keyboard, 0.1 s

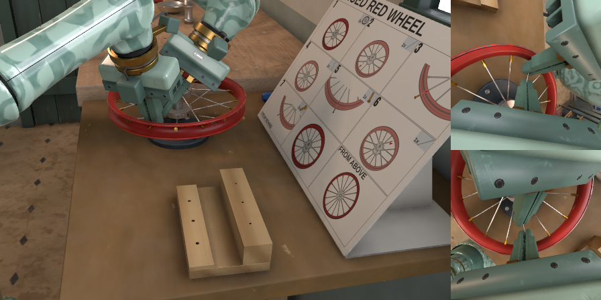R -107 332 667, 11 94 33, 95 0 -32, 2. L -95 326 701, -55 79 -28, -83 -53 15, 0. Base. Camera 406, 2 50 87, 100 -3 0

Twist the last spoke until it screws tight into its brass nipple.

R> x2 L> d1 r1 k2 e1 l6
